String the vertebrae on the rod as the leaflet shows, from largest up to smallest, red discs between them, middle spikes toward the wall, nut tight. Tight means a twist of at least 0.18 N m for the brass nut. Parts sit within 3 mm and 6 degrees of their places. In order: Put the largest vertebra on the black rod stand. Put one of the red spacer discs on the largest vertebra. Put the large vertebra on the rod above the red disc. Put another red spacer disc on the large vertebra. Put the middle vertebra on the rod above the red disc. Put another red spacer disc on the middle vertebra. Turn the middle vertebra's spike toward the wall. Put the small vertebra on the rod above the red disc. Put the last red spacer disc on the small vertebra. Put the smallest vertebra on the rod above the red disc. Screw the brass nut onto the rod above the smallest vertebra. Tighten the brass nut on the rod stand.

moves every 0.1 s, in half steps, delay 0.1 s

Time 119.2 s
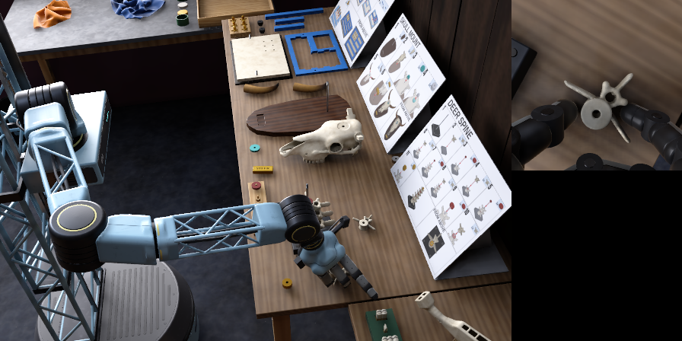C542 R528792473532593519551500414039t500470676i530625657m500532678r470475619e392713443

Rt500503500
Rt500505500m500495499
Rt500507499m500492498
Rt500508498m500490497
Rt500508497m500488496
Rt500508497m500486496
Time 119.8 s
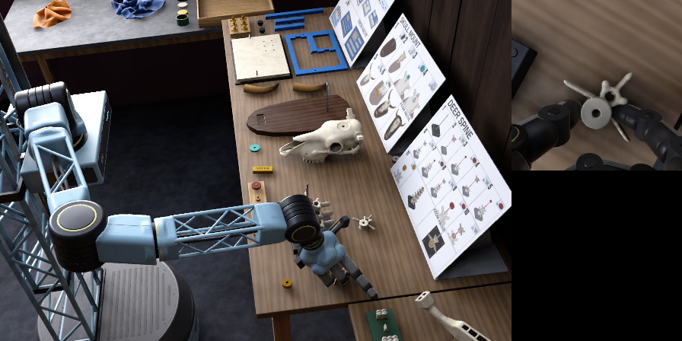C542 R528792473532593519551500414029t500475677i530625657m500527679r470475619e392713443

Rt500508496m500485495
hold
hold
R500494500
R498474501
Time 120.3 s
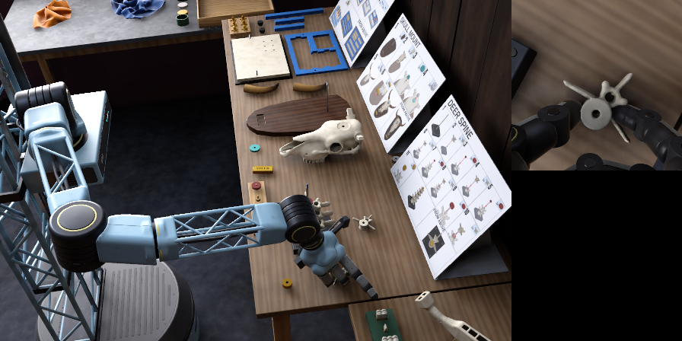C542 R528792473532593519551500414028t500475675i530625657m500526678r470475619e392713443

R494446507500498500500
R481414521500492500500
R469392538500488500500
R457382552500482500500
R452378559500478500500e472442495
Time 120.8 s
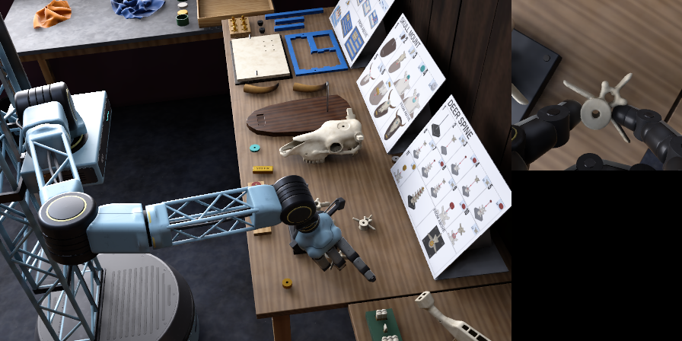C542 R524776477531593520555500416028t500475675i530625657m500526678r470475619e389704442

R450380559501476502500e472448497
R450384559501476502500
R457398567503480501500
R468416571503484501500
R483448565501490502500
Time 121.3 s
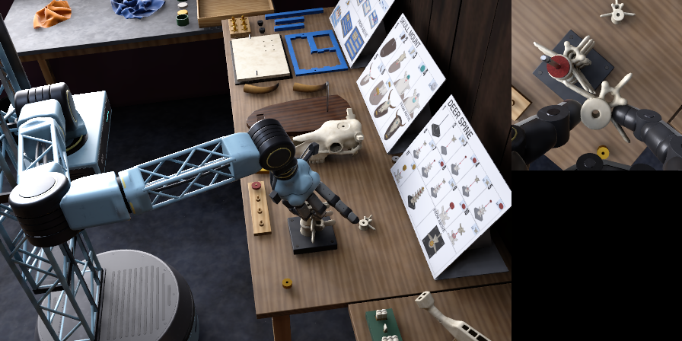C542 R512747492528593525569498428028t500475675i530625657m500526678r470475619e382689442

R497474552501494502500
R500494530
R502498510
hold
hold
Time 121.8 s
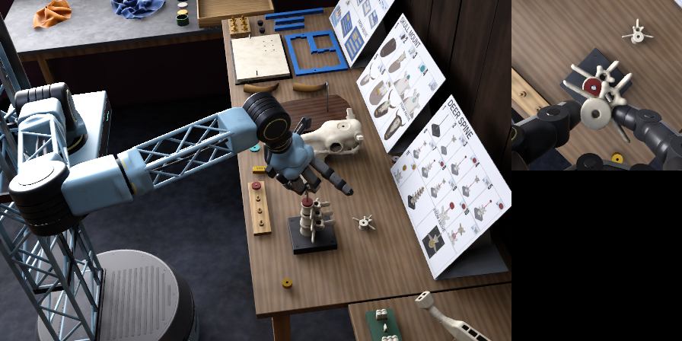C542 R510740503526593526573499431028t500475675i530625657m500526678r470475619e384684444

hold
R502500504
R506500508
R507502510
R507502510
R507500510
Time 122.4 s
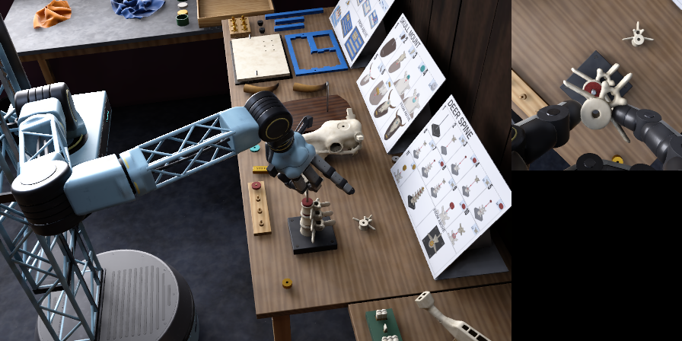C542 R511740504526593527573500431028t500475675i530625657m500526678r470475619e385684444

R509500509
R507502510499500498500
R507502510
R506504508
R506506508
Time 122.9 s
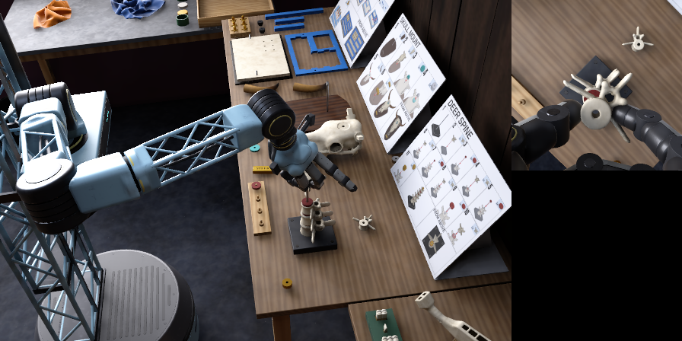C542 R513740507527593526573499432028t500475675i530625657m500526678r470475619e388684445

R502508505
R502506504
R500506500
R500506500
R500506500
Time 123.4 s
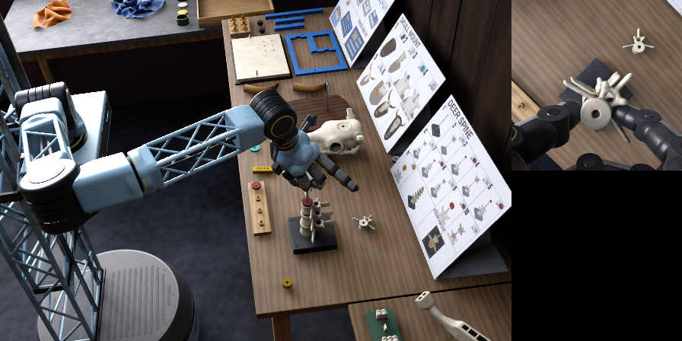C542 R514742508527593527573499431028t500475675i530625657m500526678r470475619e388685445

R500508500
R500510500
R500510500
hold
hold
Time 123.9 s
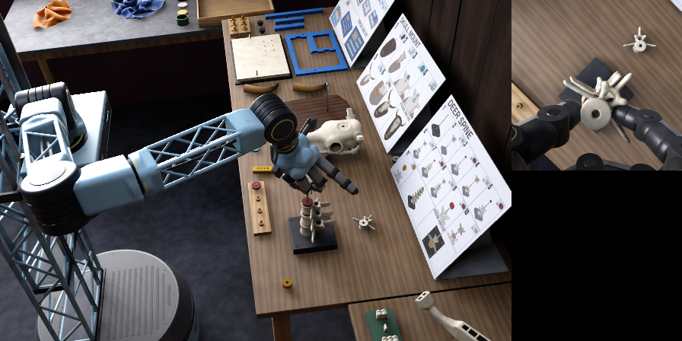C542 R514744508527593527573499431028t500475675i530625657m500526678r470475619e388686445

R498500501
hold
R500502500
R500514500
R500530500
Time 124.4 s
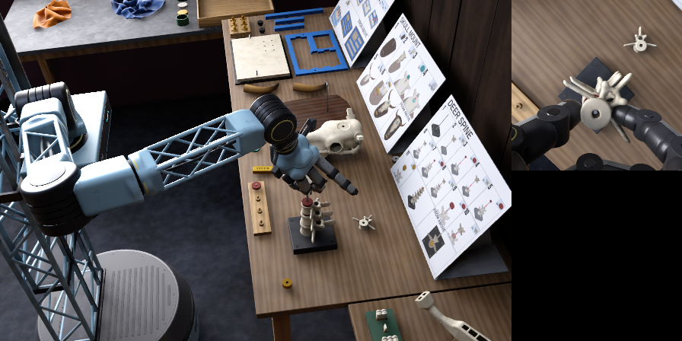C542 R514745508527593527573499431028t500475675i530625657m500526678r470475619e388686445

R500544500
R500550500
R500546500
R500536500
R498526501
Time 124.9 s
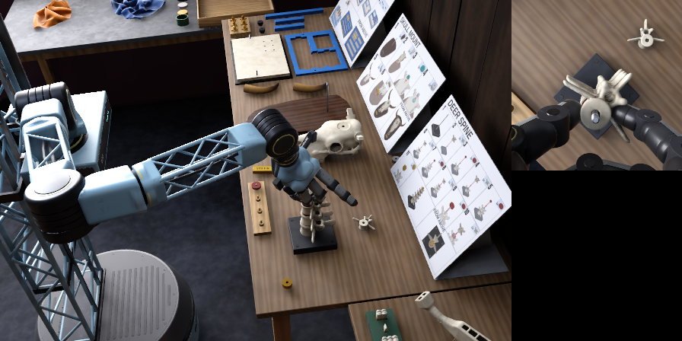C542 R514755508526593527573499431028t500475675i530625657m500525678r470475619e389691444

R498518501
R500510500
R500510500t500500502m500498501
Rt500500503
Rt500500503m500497501
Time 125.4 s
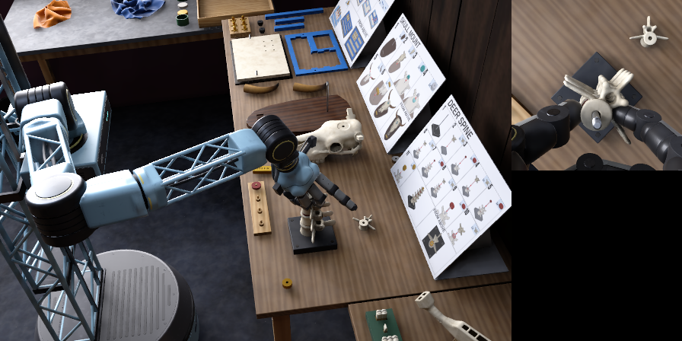C542 R514758508527593527573499431027t500475675i530625657m500525678r470475619e389693444

Rt500492502m500506501
Rt500487500m500511500
Rt500487497m500509498
Rt500495498m500506499
Rt500502498m500500499
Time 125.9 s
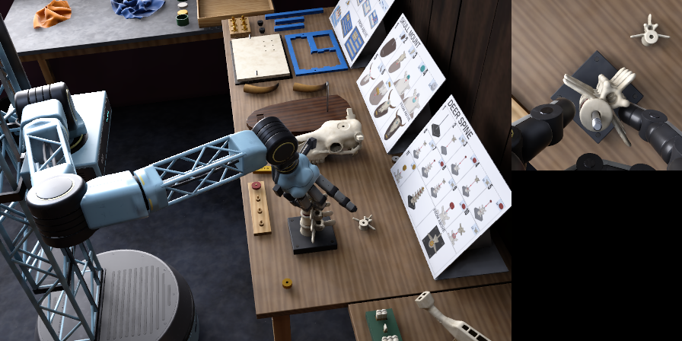C542 R514759508527593527573499431046t500465677i530625657m500534679r470475619e389693444

Rm500498500
Rt500504500
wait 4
R501496497
R499490494
R498472495
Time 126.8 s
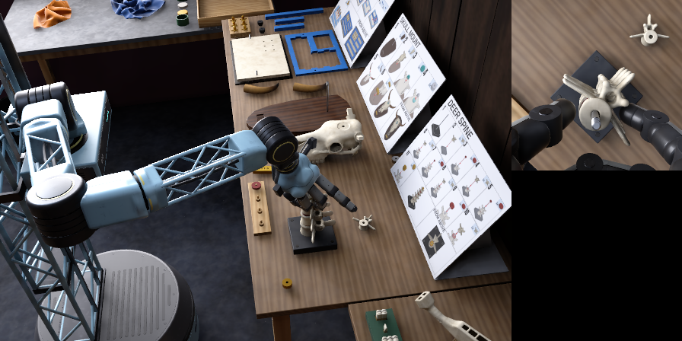C542 R514758507527593527573499431042t500467676i530625657m500533678r470475619e388693444

R488454499
R455452498498494501500
R416464493498488501500
R388482493498480501500
R376500502497472503500
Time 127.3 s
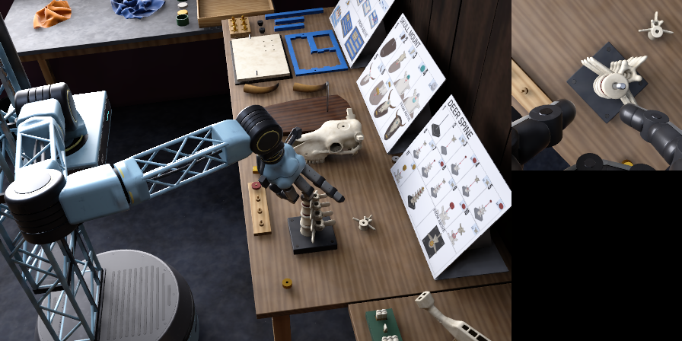C542 R502749506526593527576497435042t500467676i530625657m500533678r470475619e381688442

R379522523497466503500e424522477
R390536542496464502500e444530483
R417550569496462502500
R447558593496460502500
R477562611495460504500
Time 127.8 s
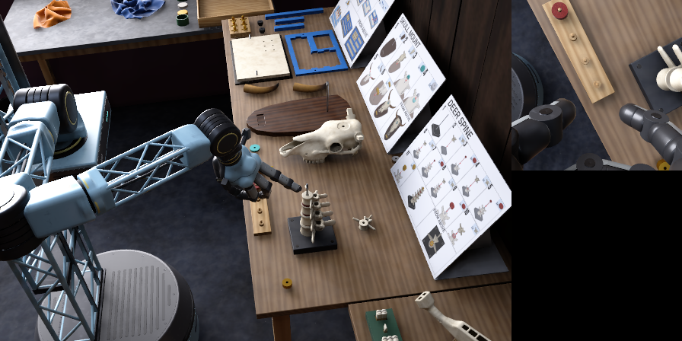C542 R475757516517594529592495461042t500467676i530625657m500533678r470475619e364692437

R494560614495462502500
R508556617496464500500e606528528
R514554616497468499500
R517548602497476499500
R517542582499482498500
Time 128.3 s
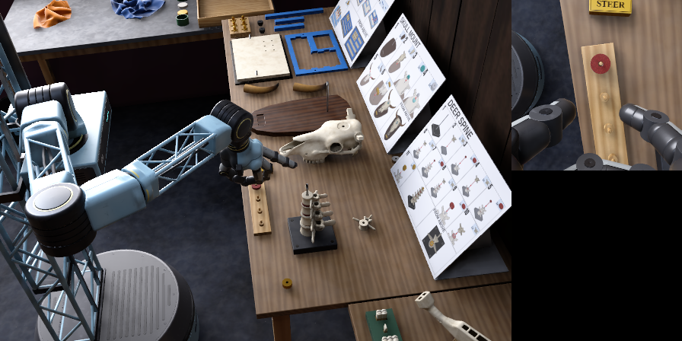C542 R476772546507595529600495492042t500467676i530625657m500533678r470475619e387698442

R512536556
R508530534502496499500
R503516516
hold
R500500500
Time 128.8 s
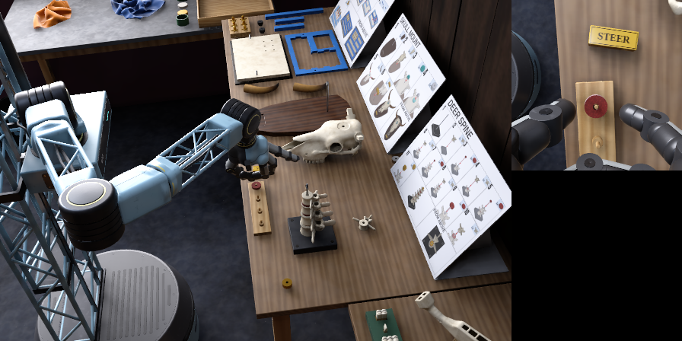C542 R478779557506595529600495499042t500467676i530625657m500533678r470475619e400702448

hold
R500502500
R501516497
R502532495498502501500e501524497
R502540495e501524497
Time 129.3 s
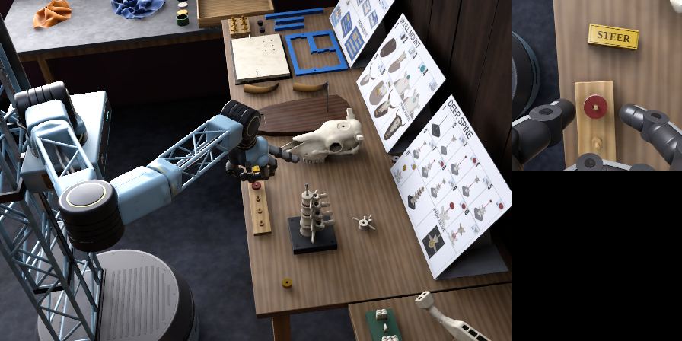C542 R478781556506595529600494498042t500467676i530625657m500533678r470475619e400702448

R503536497500502500500e503520501
R501528497e500512500
R499522498e500512500
R500514500e499508498
Re499504498
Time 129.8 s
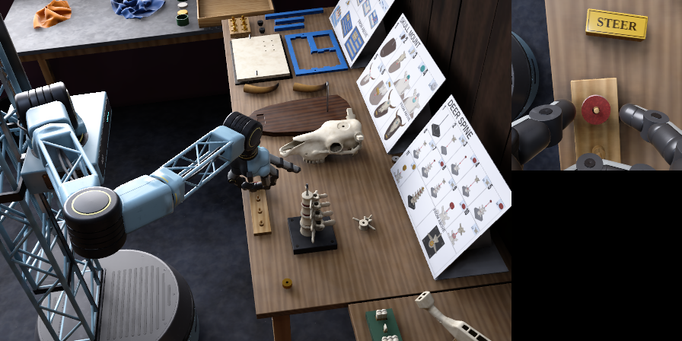C542 R478789556506595529600495497042t500467676i530625657m500533678r470475619e400708448

hold
R498500501
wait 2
R500498500
R499496503
hold
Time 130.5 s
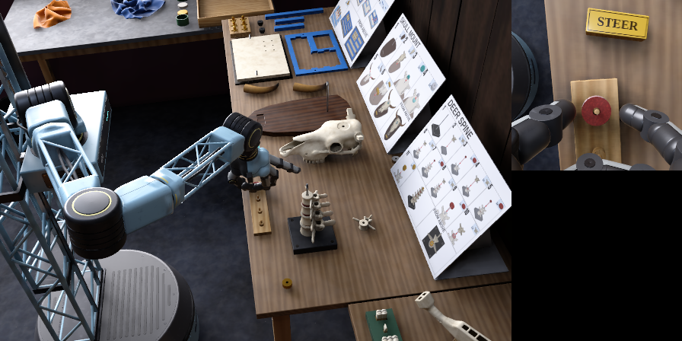C542 R478789556506596529600494497042t500467676i530625657m500533678r470475619e400708448

hold
hold
Rt500508500m500490500
hold
Rm500490500
Rm500494500
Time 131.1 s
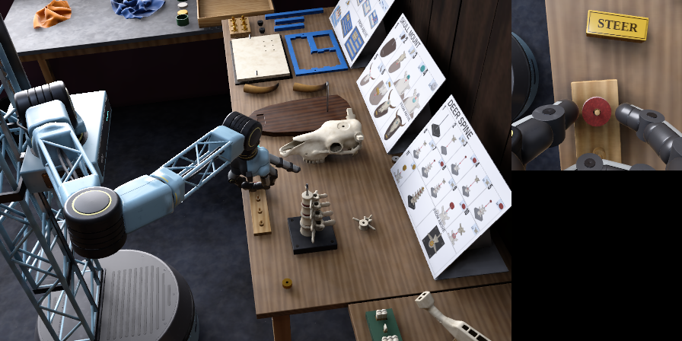C542 R478789556506596529600494497031t500472676i530625657m500526678r470475619e400707448

hold
Rt500502500m500495500
Rm500494499
Rt500504500m500493499
R500500500t500505499m500492498
